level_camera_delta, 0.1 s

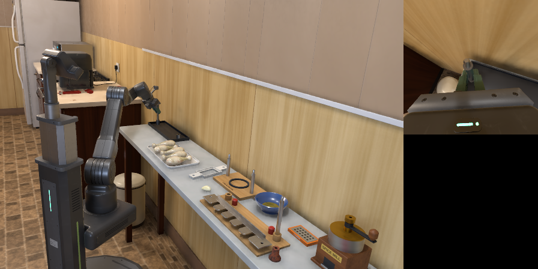R -261 597 2265, 39 76 52, 79 0 -61, 13. Base. Camera 691, 2 31 95, 100 -6 0

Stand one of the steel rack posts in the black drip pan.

R500508500500500500532 B500500500
